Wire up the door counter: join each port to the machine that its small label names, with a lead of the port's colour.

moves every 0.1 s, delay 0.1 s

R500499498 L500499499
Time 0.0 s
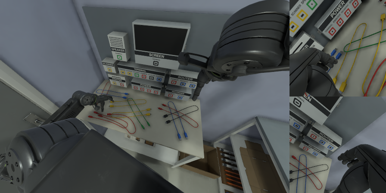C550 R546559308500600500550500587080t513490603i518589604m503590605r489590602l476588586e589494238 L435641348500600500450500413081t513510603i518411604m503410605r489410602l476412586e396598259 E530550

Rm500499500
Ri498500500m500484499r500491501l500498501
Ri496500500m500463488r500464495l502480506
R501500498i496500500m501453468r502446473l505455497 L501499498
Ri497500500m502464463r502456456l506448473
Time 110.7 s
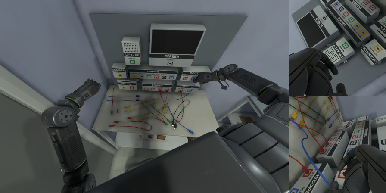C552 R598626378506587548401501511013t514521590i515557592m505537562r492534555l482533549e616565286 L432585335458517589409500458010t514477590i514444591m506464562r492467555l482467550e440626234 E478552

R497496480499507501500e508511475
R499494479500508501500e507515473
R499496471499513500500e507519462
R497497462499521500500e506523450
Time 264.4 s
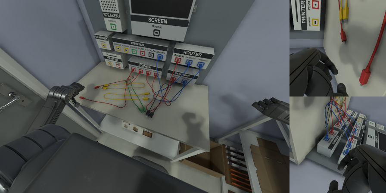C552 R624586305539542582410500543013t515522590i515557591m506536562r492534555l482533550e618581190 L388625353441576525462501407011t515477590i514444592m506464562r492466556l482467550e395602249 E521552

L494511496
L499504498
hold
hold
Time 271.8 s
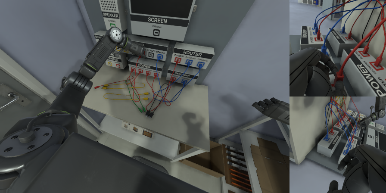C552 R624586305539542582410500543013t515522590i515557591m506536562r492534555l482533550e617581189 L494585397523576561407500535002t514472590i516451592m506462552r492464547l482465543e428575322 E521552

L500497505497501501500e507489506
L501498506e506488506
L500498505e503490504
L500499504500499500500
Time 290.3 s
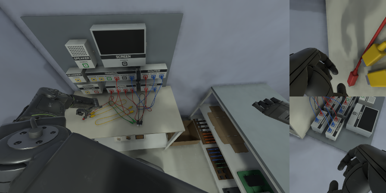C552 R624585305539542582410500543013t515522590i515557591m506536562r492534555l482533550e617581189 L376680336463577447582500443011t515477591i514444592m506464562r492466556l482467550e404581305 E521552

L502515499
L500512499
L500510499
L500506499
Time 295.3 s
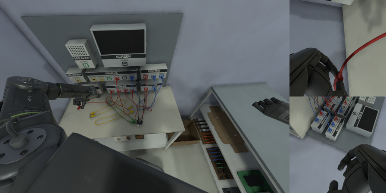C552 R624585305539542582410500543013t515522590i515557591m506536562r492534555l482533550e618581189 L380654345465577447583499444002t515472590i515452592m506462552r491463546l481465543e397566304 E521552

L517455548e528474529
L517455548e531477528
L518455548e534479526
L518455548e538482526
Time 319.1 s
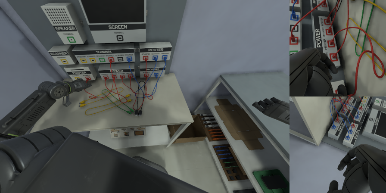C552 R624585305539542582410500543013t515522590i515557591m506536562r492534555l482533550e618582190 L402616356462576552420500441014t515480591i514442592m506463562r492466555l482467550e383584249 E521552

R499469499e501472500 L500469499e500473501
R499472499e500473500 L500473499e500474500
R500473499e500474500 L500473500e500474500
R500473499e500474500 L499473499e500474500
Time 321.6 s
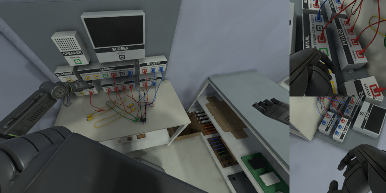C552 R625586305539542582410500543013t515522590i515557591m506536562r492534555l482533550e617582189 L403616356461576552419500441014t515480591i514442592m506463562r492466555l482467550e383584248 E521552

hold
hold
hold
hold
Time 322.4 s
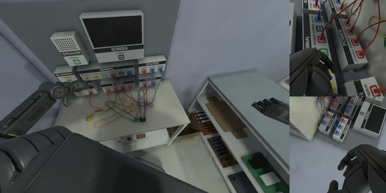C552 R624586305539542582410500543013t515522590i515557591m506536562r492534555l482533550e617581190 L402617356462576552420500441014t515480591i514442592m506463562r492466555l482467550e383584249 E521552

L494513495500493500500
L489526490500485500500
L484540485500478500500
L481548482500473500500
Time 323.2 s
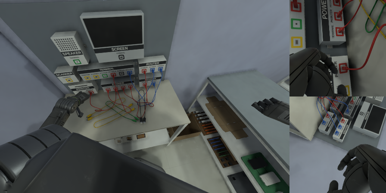C552 R624586305539542582410500543013t515522590i515557591m506536562r492534555l482533550e618581190 L393640347443577530454500411014t515480591i514442592m506463562r492466555l482467550e398603241 E521552

L495532486500469499500
L499525488500469500500
L501520489500469500500
L502518489499469499500e547523517
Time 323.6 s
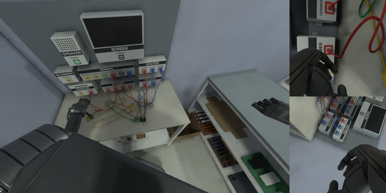C552 R624586305539542582410500543013t515522590i515557591m506536562r492534555l482533550e617581190 L390652342437577507489501401014t515480591i514442592m506463562r492466555l482467550e416618241 E521552

L503517489499469499500e532515518
L502517490500469499500e520509518
L501516490500469500500e519507520
L500515490500471499500e523507521
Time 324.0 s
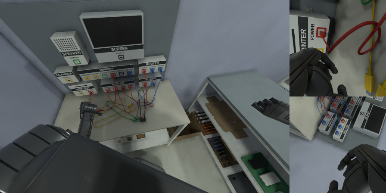C552 R624586305539542582410500543013t515522590i515557591m506536562r492534555l482533550e617581190 L391658338440578484526500404014t515480591i514442592m506463562r492466555l482467550e429625247 E521552

L501513492500475499500
L501510493500480499500e524506518
L500506495500488500500e518504512
hold
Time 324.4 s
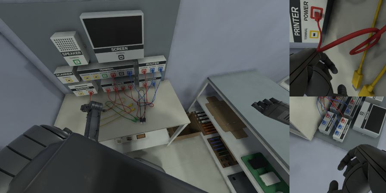C552 R624586305539542582410500543013t515522590i515557591m506536562r492534555l482533550e617581189 L392663334448579467553500415014t515480591i514442592m506463562r492466555l482467550e437627254 E521552

hold
L499500499
hold
hold
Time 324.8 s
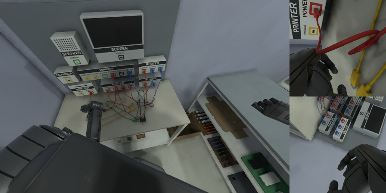C552 R624586305539542582410500543013t515522590i515557591m506536562r492534555l482533550e617581190 L392663334449579466555500417014t515480591i514442592m506463562r492466555l482467550e440628255 E521552

hold
L499500500
L498500500
hold
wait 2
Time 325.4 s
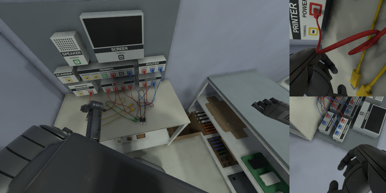C552 R624586305539542582410500543013t515522590i515557591m506536562r492534555l482533550e617581189 L392663334449579466555500417014t515480591i514442592m506463562r492466555l482467550e439627255 E521552

L501505499498497498500t500499500
L502510499496495496500t500496499i501504499l500500499
L502513499494494495500t500498500i500501500l501500500
L502513499495495496500t500495498i501505498m500500499l500500499
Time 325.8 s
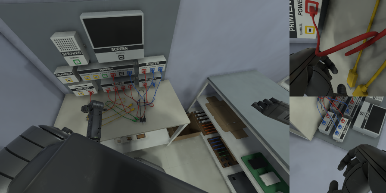C552 R624586305539542582410500543013t515522590i515557591m506536562r492534555l482533550e617581190 L393665334452579462558496419012t515478590i515444591m506463562r492466555l482467550e440628257 E521552

L501512499t500501500i500499500m499500500l500500501
L500511499499498499500
L499507499m500500501
hold
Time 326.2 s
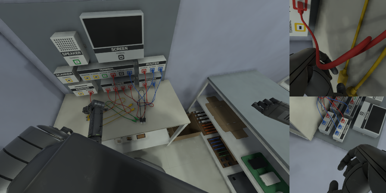C552 R624586305539542582410500543013t515522590i515557591m506536562r492534555l482533550e617581189 L393669334456579457561492421011t515477590i515444591m505463562r492466555l482467551e441627260 E521552

Ll500500499
Lt500500501
hold
Lt500498501i500502501
L499501499t500495500i500504500
Li500505500
Li500505500
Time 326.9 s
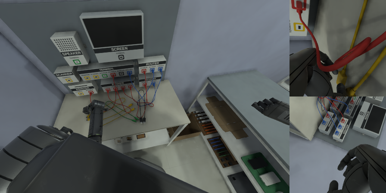C552 R624586305539542582410500543013t515522590i515557591m506536562r492534555l482533550e617581189 L393670334456579457561492421009t514476591i515445592m505463563r492466555l482467550e441627261 E521552

Li501505500
Lt501501499i500501499m500500499
Lt501498498i501503498m500500497r500500498l500499498
Ll501500498
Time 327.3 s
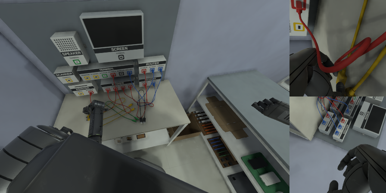C552 R624586305539542582410500543013t515522590i515557591m506536562r492534555l482533550e617581189 L393670334456579457561492421006t514475591i515448592m505463562r492466555l482467550e441627261 E521552

Lt501496499i501504499m500500497r499500498l501500498
Lm500500497r499500498l501500498
Lr500500498
Lt501496499m500500497r500500498l500500498
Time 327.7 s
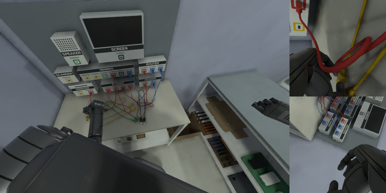C552 R624586305539542582410500543013t515522590i515557591m506536562r492534555l482533550e617581189 L393670334456579457561492421006t514474590i516449591m506463559r491466553l483467547e441627261 E521552

Lr500500498l500500498
hold
L499500500500501500500m500499498r500499498l500499499
L495500504500504500500
L492500508500508500500
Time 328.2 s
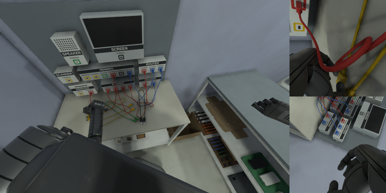C552 R624586305539542582410500543013t515522590i515557591m506536562r492534555l482533550e617581189 L393670334456579457561492421006t514474590i516449591m506463555r492465550l482466545e441627261 E521552

L488500511500511500500
L488500511500513500500
L489501510500511500500
L492500507500508499500
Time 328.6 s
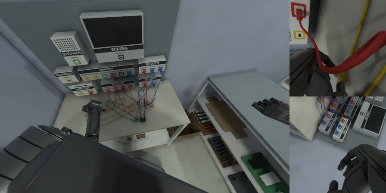C552 R624586305539542582410500543013t515522590i515557591m506536562r492534555l482533550e617581189 L390670338450579463550491414006t514474590i516449591m506462554r492465549l482466545e437627261 E521552

L495500504500505499500
hold
hold
hold
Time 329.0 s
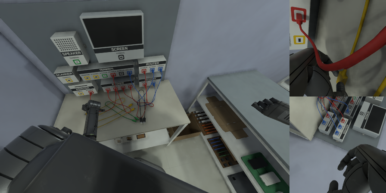C552 R624586305539542582410500543013t515522590i515557591m506536562r492534555l482533550e617581190 L388670340449579466545491411006t514474590i516449591m506462554r492465549l482466545e435626260 E521552

Li500503499l500500499
Lt500499500i500501500l500500499
Lt500501500i500499500l500500501
Lt500502500l500500501
Lt500502500i500498500
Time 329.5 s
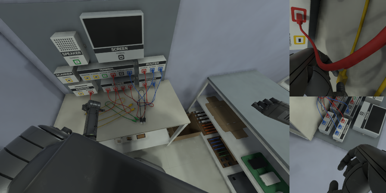C552 R624586305539542582410500543013t515522590i515557591m506536562r492534555l482533550e617581190 L388670340449579466545491411007t514475591i515449592m506462554r492465549l482466544e435626260 E521552

Lt500503500i500497500
Lt499504500i499494500m500500501r500500501
L499500500t500503500m500501504r500502502l500500501
Lm500501506r500502503l500500503
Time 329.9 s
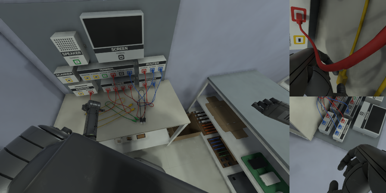C552 R624586305539542582410500543013t515522590i515557591m506536562r492534555l482533550e617581189 L388670339449579466545491411012t514478590i515445592m506462554r492465549l482466545e435626260 E521552

Lm500501506r500502503
L499500499r500500502
Lm500500502r500500502l500500501
L499499499501500501500r500499503l501501502
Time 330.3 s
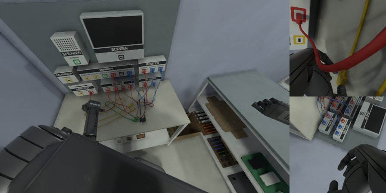C552 R624586305539542582410500543013t515522590i515557591m506536562r492534555l482533550e617581189 L388670340449579466545491411014t514480590i515442592m506464561r492467553l482466548e435626260 E521552

L500494499502499502500m500500501l501501502
L501489499503499504500
L501487499504499506500
L501490499504499506500
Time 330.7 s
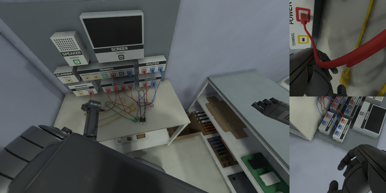C552 R624586305539542582410500543013t515522590i515557591m506536562r492534555l482533550e617581189 L388667340447578468546494411014t514480590i515442592m506464562r492466555l482467550e435626260 E521552

L500494499503499504500
hold
L499499499501500501500
hold
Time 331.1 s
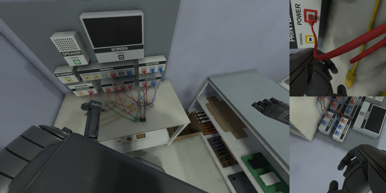C552 R624586305539542582410500543013t515522590i515557591m506536562r492534555l482533550e617581189 L388665340443577470547499412014t514480590i515442592m506464562r492466555l482467550e436627258 E521552

hold
hold
L501507499
L502514499
L502517499e498500501
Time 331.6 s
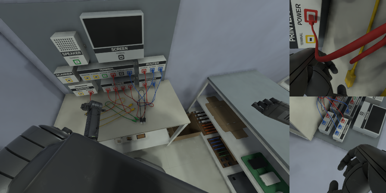C552 R624586305539542582410500543013t515522590i515557591m506536562r492534555l482533550e617581189 L388666339443576470547500411014t514480590i515442592m506464562r492466555l482467550e436627258 E521552

L500515500e494499501
L499509499e494499500
Le497499500
hold
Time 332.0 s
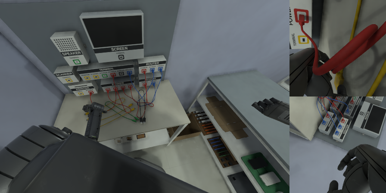C552 R624586305539542582410500543013t515522590i515557591m506536562r492534555l482533550e617581189 L389671339443576470547500412014t514480590i515442591m506464562r492466555l482467550e435626258 E521552

hold
hold
Lt500495500i500505500
Lt501495500
hold
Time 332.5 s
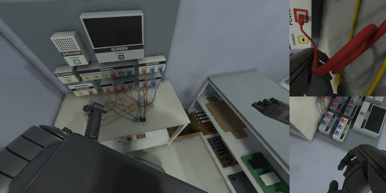C552 R624586305539542582410500543013t515522590i515557591m506536562r492534555l482533550e617581190 L389671340443576470547500411013t514479590i514443591m506464562r492466555l482467550e435626258 E521552

Li501505500
hold
Lt500498500i500505500
Lt500497498i500504498
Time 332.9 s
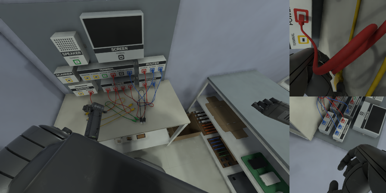C552 R624586305539542582410500543013t515522590i515557591m506536562r492534555l482533550e617581190 L389671340443576470547500411007t514475590i515448592m506464562r492466555l482467550e435626258 E521552

Lt502486493i503513492m500500498r500500498l500500498
Lt503478486i505521484m500500497
Lt503476485i504522483r500500497
Lt503475484i502524483m500500497l501500498
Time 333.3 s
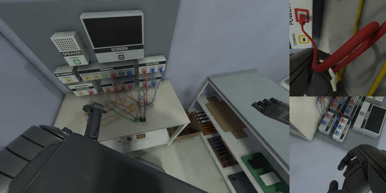C552 R624586305539542582410500543013t515522590i515557591m506536562r492534555l482533550e617581190 L389671340443577470547500411005t515474590i517449591m506464560r492466554l482467548e435626258 E521552

Li504524483m500500497r500500498
Li505524482r500500498l501500498
Lt504475482m500500497r500500498l500500498
hold
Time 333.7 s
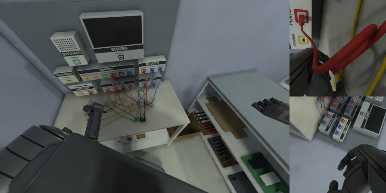C552 R624586305539542582410500543013t515522590i515557591m506536562r492534555l482533550e617581190 L389671340443576470546500411005t514473591i515448592m506464557r492467551l483467546e435626258 E521552

Lm500500497r500500498l500500498
L499495498
L499484496
L499473495500502500500t504477484i505523482m500499499r500499498l500499499
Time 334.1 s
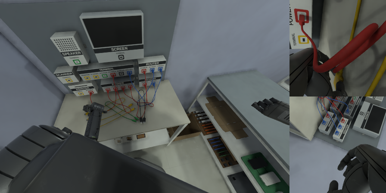C552 R624586305539542582410500543013t515522590i515557591m506536562r492534555l482533550e617581190 L389670339443577470546500411005t514473591i515448592m506463554r492467549l482467544e435626258 E521552

L499466494500505500500t503481488i504520486m500499498
L497465496500512500500t502485491i503516490l500499499
L495467498500519500500i503517490m500499499r499499499
L493470501500526500500t502482489i503519488l500499499
